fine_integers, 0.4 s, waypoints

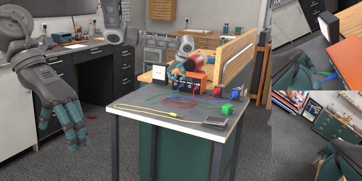R 359 -288 247, 0 0 -100, 100 0 0, 96, tips 15 -12 123, 21 106 124, 4 106 125, -13 107 122. L 141 679 76, 24 22 -95, 96 6 26, 8, tips 18 -30 106, 18 -64 108, 7 -43 74, -10 -40 66. Base. Camera 760 -609 508, -54 78 -33, 82 58 1
35894,-28831,24719,-22196,-22211,12,9600,1493,-1203,12307,2111,10565,12424,395,10633,12533,-1255,10668,12163,14096,67861,7557,20675,22703,5100,806,1756,-3048,10644,1768,-6402,10798,665,-4307,7388,-1000,-4036,6610,0,0,0

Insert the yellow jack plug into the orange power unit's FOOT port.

35918,-28842,24753,-22200,-22212,6,9600,1492,-1200,12307,2112,10562,12425,393,10631,12533,-1256,10666,12164,15903,60806,7780,25268,17557,4818,1500,1656,-2549,10644,1668,-6802,10798,663,-4356,7318,-1001,-4063,6578,-2,2,-1
